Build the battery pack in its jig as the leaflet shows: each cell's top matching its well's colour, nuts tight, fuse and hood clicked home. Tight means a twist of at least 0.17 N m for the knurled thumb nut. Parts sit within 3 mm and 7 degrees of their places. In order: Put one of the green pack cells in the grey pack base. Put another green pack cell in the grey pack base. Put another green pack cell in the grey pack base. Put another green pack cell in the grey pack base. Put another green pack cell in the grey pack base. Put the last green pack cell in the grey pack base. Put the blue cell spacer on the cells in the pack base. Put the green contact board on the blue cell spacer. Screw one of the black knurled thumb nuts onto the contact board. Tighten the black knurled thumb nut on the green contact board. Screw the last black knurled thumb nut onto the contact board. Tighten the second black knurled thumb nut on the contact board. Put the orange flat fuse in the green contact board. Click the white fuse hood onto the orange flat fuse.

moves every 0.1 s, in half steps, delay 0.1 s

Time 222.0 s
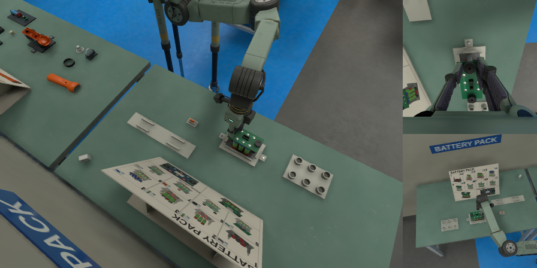C563 R522664338500600500549500587030e547617424

R500500500500378500500
R500498500500378500500
R500500500500380500500e498488506
R502498501500378500500
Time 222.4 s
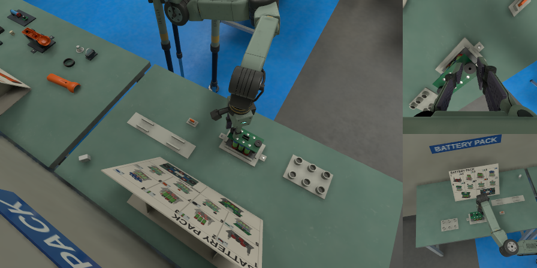C563 R522664338500600500465500594030e546613424

R499500502500378500500
R499500502500376500500
R500500500500378500500
R500500500498378499500e497484505
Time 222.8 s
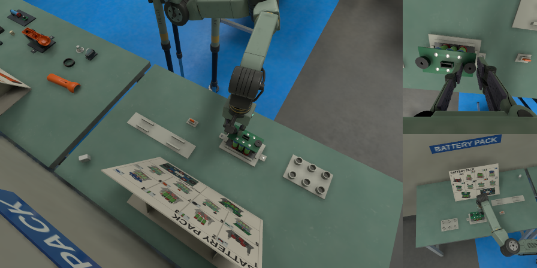C563 R522664338500600501406500533030e545609425

R500500500500378500500
R499500502500378500500e503508499
R500498500500380500500
R500500500500378500500e501500503
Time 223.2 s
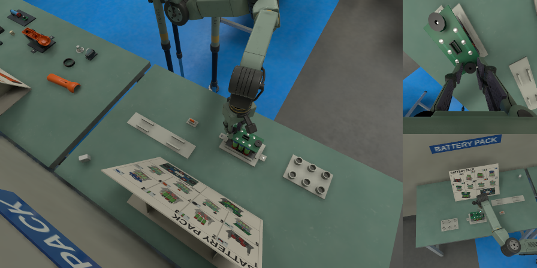C563 R522664338500600500414500450030e545607425

R500498500500376500500e501504498
R497500501500376500500
R500502500500388500483e500500500
R500500500500428500500
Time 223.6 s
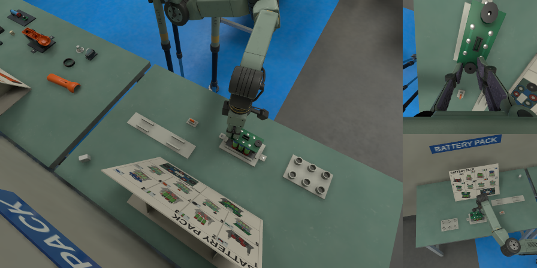C563 R522664338500600501483501402030e545608425

R500500500500468500500
hold
hold
hold
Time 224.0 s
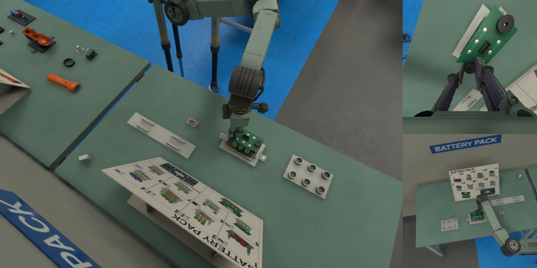C563 R522664338500600500506500400022e545607425

hold
hold
R500500500500508500500
R500500500500550500500
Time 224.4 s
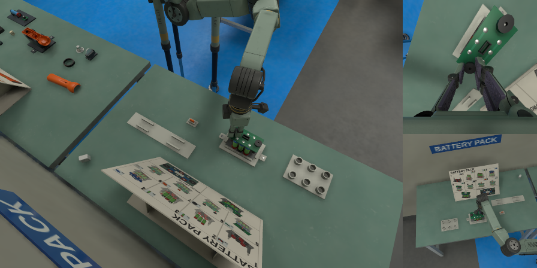C563 R522664338500600500506500400022e545607425

R500500500500594500500
R502500501500618500500
R502500501500624500500
R502500501500624500500
